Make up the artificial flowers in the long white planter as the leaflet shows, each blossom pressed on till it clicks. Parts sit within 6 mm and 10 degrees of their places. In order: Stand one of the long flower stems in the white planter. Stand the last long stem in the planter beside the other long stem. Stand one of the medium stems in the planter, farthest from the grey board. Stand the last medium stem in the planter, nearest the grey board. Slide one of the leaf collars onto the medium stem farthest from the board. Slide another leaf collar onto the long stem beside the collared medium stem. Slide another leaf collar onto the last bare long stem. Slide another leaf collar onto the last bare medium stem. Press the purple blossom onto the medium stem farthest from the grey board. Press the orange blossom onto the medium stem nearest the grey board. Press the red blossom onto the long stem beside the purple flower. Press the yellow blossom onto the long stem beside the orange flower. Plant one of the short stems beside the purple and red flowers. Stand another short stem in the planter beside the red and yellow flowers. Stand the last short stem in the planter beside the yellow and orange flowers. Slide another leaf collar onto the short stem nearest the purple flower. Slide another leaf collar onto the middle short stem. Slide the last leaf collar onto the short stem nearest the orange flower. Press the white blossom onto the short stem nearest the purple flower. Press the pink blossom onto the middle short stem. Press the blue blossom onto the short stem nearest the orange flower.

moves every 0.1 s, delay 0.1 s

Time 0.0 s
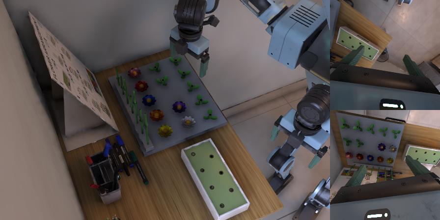C554 R511722453499600500571501430110e541680523 L579727377500600500571500430110e641686332

hold
R500498500 L500498500
R500494500e502493500 L500494500e498502499
R500488500e503485501 L500487500e496500499
R500482500e503479501 L500482500e497494500
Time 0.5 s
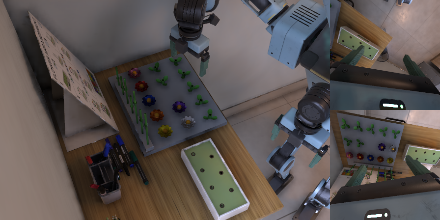C554 R511719453499600500571501430110e541677523 L579724377500600500571500430110e640686332

R500478500e504476500 L500478500e498489502
R501474501500500500500e505475500 L500474501499500501500e498487503
R501475501e504476501 L501476500e499485503
R500477500499500501500e503476500 L501477500e500483503
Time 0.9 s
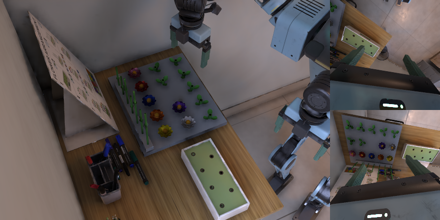C554 R511709453499600500571501430110e543666523 L579713378498600499571501430110e639680333

R500480500e503477500 L500480500e501483503
R500480500e503477500 L500480500e501483503
R500480500e502477500 L500481500e501483503
R500477500e503474500 L500477501e501480504
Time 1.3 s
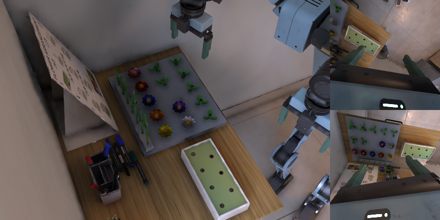C554 R511699453498600499571501430110e544656523 L579704377499600499571501430110e640672335

R500477500e504472500 L500476501e502478505
R500478501e504472500 L500478500e503478505
R501479501e504473501 L501479500499500500500e504478505
R501477500e505472500 L501478500e505477506
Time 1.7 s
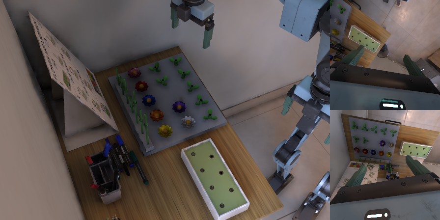C554 R511689454498600499571501430110e546644523 L579694378498600499571500430110e641662337

R500478500499500501500e505473500 L500479500e505479506
R500480500e505474500 L500480500e505480507
R500481501500500500500e505473499 L500480501e506480508
R500481500e505472497 L500481500e507480509
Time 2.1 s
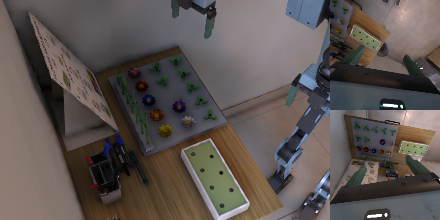C554 R512680454498600499571501430110e548632523 L579684378498600499571500430110e643653340

R499484500e505473496 L499484499e507481510
R499489499501500500500e504476495 L499490499501500500500e507485511
R499496499501500499500e502484494 L499496499502500499500e505493509
R498501498501500499500 L499501499
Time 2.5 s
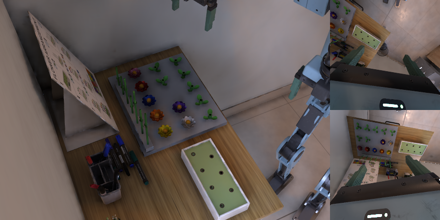C554 R511674453498600499571501430110e550621521 L579679378499600500571501430110e646646345

R498505499 L499505499
hold
hold
L501497501
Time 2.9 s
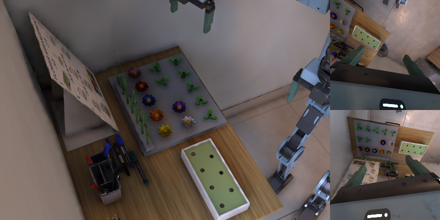C554 R511676453499600500571501430110e550622520 L579681377499600500571501430110e646647345

B501500499
B506503491
B515507476
B526512459
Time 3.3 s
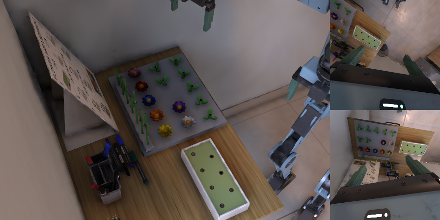C554 R510676456499600500569501428110e551622520 L576680378499600500569501428110e641647342

B535516446
B540518438
B543518434
R500499501 B542517435
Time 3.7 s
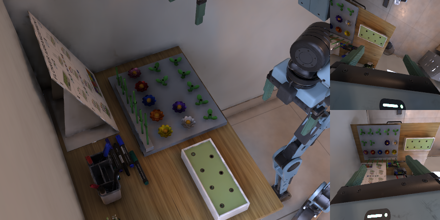C554 R506676464499600500555501416110e558622522 L557681376499600500555501416110e615647330

B537516441
B530513453
L502499501500500500500 B521509467
B510505484
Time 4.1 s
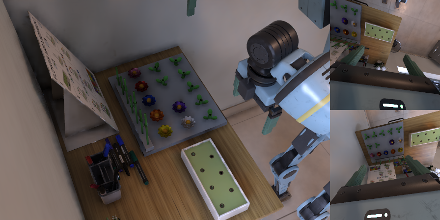C554 R504676473499600501542501409110e565622522 L541681378500600501542501409110e592647325

hold
hold
hold
L499500500
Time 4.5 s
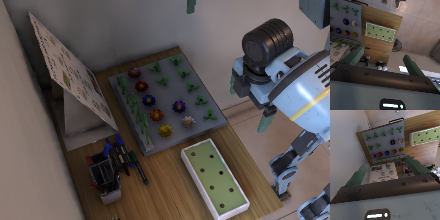C554 R505675474499600500541501409110e565622522 L541680379500600500541501409110e592647324

hold
hold
hold
hold
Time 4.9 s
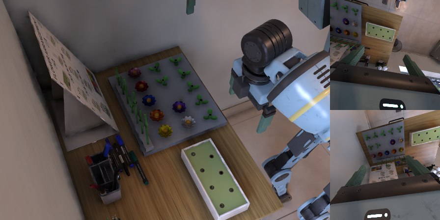C554 R505676474499600501541501409110e565622522 L540680379500600501541501409110e591647324

R500500501 L500500500
R499501504500501500500
R500502510500502501500
R500502516500504501500
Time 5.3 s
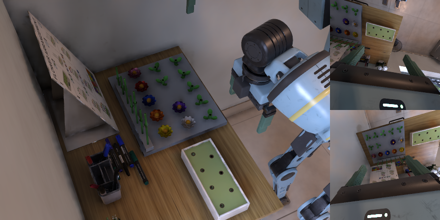C554 R505676476498600501540501408110e566622524 L540681379500600501541501409110e591647324

R501503521500505502500
R501506525500505502500
R502509528500506502500
R502512529500507502500
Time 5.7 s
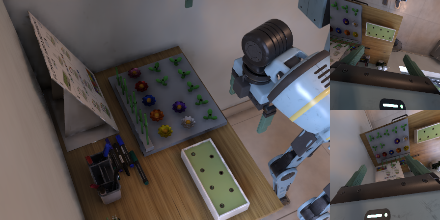C554 R505678487496600501532502405110e570628532 L540680379500600501541501409110e591647324

R503515529499507502500
R504518527499507501500
R504522523499506501500
R504526518498505501500
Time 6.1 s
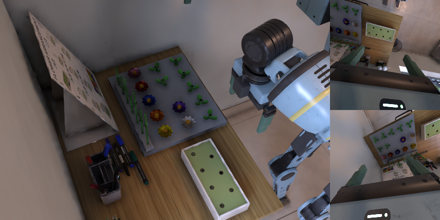C554 R507686499493600499522501402110e575639541 L540680379500600501541501409110e591647324

R504528511498504501500
R502530503498503501500e502537512
R501530495498501502500e498540508
R499529487498499502500e494541503
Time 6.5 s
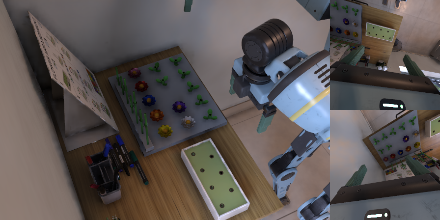C554 R508699501491599496518497402110e575656546 L540680379500600501541501409110e592647324

R497526480498498503500e489539498
R496523473498497503500e487538494
R495518467498496504500e483535490
R495515462498495505500e481530486
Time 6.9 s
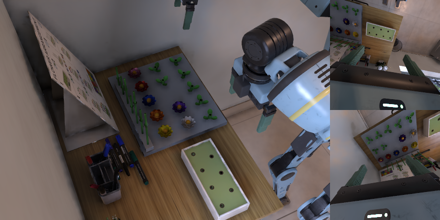C554 R506711490487599492522495403110e569673544 L540681379500600501542500409110e591648324

R494505460498494507500e481523484
R496507460499494505500e480522482
R496503461499494506500e480517481
R495497464499494507500e482512482
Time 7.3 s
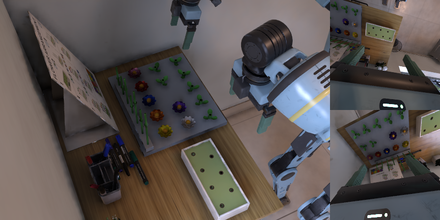C554 R503712472478597489531496405110e561682536 L540680379499600500541501409110e592647324

R498498467500494506500e483510483
R498495470500495506500e485506485
R499494475499496505500e489503487
R500496481499497504500e492503490
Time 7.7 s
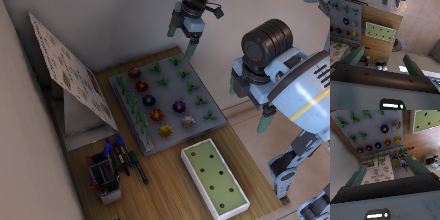C554 R502711459471595487538499408110e554685529 L540680379500600500541501409110e591647324

R500497488500498503500e494501493
R500499493500498501500
hold
hold
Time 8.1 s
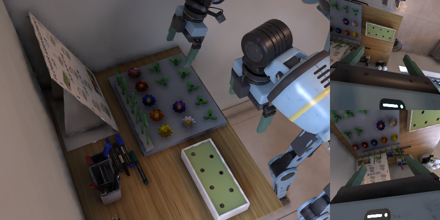C554 R502710456469594486540500409110e552686527 L540680379500600500541501409110e591647324

hold
R497508492500500500460 L502501488e507493490
R494517483500500500460 L504501473e515485480
R491524474500500500460 L506500458e522486471
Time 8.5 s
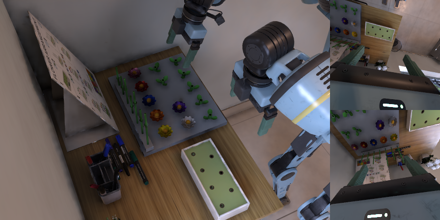C554 R501714452469594486541500409087e550688524 L541681374500600500541500409110e595644320

R489527469500501501460 L507499450e523495467
R488530468500501501460 L508499446e523503466
R488530469500500500467 L508501446e523506468
R487528469 L508499447e524504472
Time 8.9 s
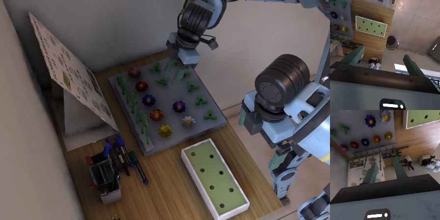C554 R495726439469594486540500408030e545697513 L544680351499600501541501409110e605644305

R486529469500500501500 L509500446e526499475
R483528469 L508500446e527495478
R481527471 L508500448e524499481
R479521477 L506500457e518503485
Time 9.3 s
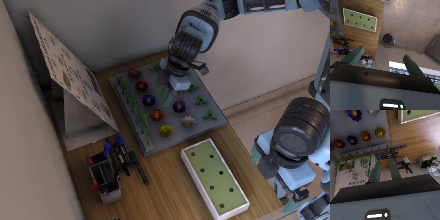C554 R488739426469594487540500408025e541703499 L547681327499600501541501409110e616644295

R480513484 L504500468e512503490
R489507492 L502501483
R496500498 L501499496
hold
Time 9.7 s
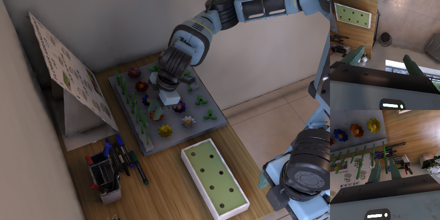C554 R483742421468594487540500408025e540704493 L548681318499600500541501409110e619645292

hold
R492505497
R484510494500501500500
R484510493
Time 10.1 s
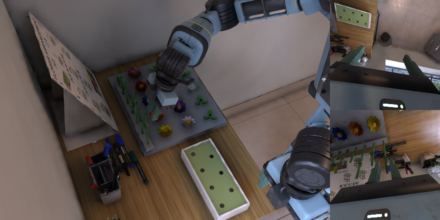C554 R479744420468594487539500408025e539704490 L549680318499600500541500409110e619645292

R488506495
R493503498
R498501499
hold
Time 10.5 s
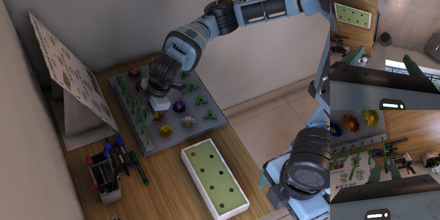C554 R476746419468594487539500408025e539704487 L549680318499600500541500409110e619645292

hold
R500500500500500500474
hold
hold
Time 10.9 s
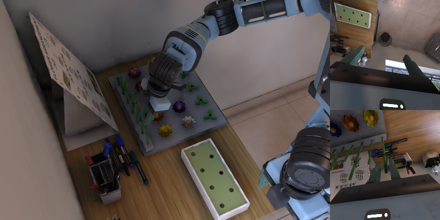C554 R476746419468594487539500408009e539704487 L548681318499600500541500409110e619645292

hold
R500499500
R500493500
R500484500
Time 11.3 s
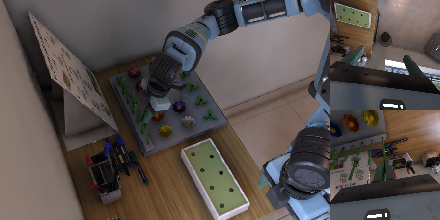C554 R476745419468594487539500408006e539704487 L548681318500600500541500409110e619645292

R500474500
R501467499
R509465493
R519469486
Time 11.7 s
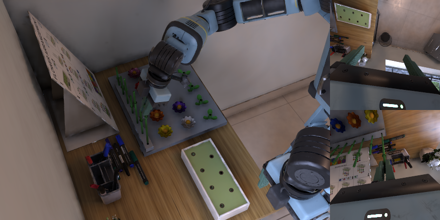C554 R477732418468594487539500408006e537699487 L548680318499600500541500409110e619645292

R529477477
R535484471
R539493469e498501483
R540499469
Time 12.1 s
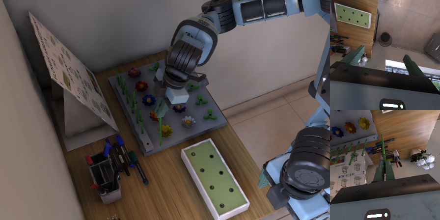C554 R492724406468594487539500408006e535699481 L548681318500600500541500409110e619645292

R540502469500499500500
R540503469
R540503469
R540502469e501499473
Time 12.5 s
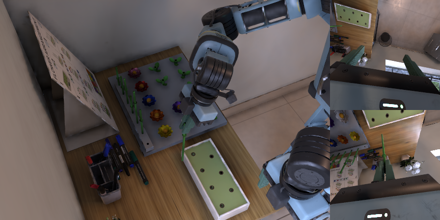C554 R509725392468594487540501408006e536702470 L548680318500600500541500409110e619645292

R540502469e499491474
R538503470e499487474
R531503475e500492477
R522502483e502498482
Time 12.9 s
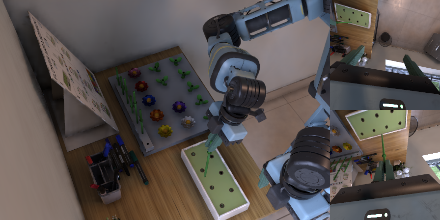C554 R525726379467594487540501408006e536698459 L549680318499600500541500409110e619645292

R512502491
hold
L500500500
hold
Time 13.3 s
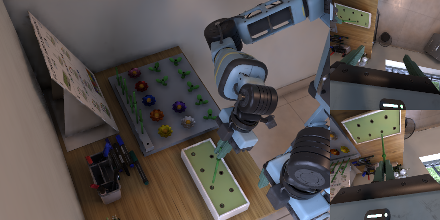C554 R528727376468594486540500408006e537698456 L548680318499600500541500409110e619645292

R500502500
R499512500
R498522500
R498523500500500499500
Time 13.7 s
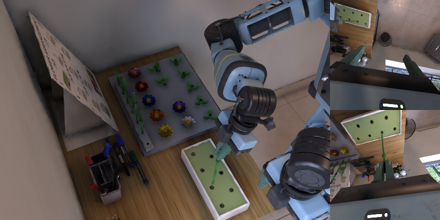C554 R527732376468594487540500408006e537701457 L549681318499600500541500409110e619645292

R500518500
R500509500500500500500
R500503500
hold
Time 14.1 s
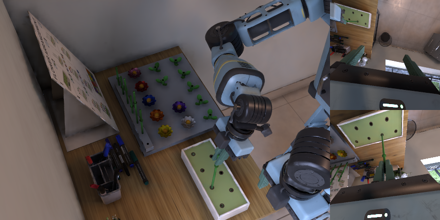C554 R527737376468594487540500408006e538703458 L549680318499600500541500409110e619645292

hold
R500509500
R500517500
R500518501
R500513501
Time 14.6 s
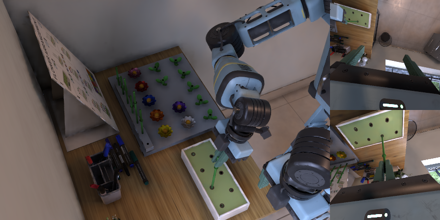C554 R527741376468594487540500408006e539706459 L548681318500600500541500409110e619645292

R500507500
hold
hold
R500500500500500500520
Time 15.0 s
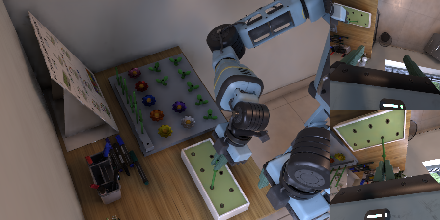C554 R527744376468594487540500408006e540707459 L548681318499600500541500409110e619645292

hold
hold
hold
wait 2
R501498501
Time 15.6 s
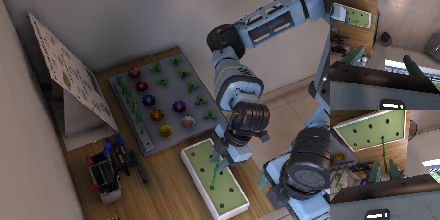C554 R527744376468594487540500408026e540707459 L548681318499600500541500409110e619645292

R509489505
R517480510
R515477521e494492513
R506478531501500500500e489483525
